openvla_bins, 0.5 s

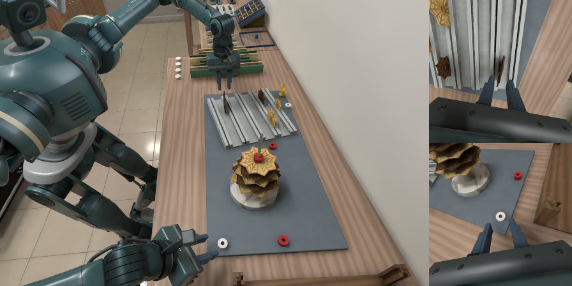R -16 242 552, 63 17 76, 55 60 -59, 35. L 36 -212 883, 6 73 68, -100 10 -2, 24. Base. Camera 635, -4 -68 -73

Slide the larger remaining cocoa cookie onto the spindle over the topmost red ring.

138 130 142 128 128 128 80 128 142 141 128 127 129 56 128 128 128
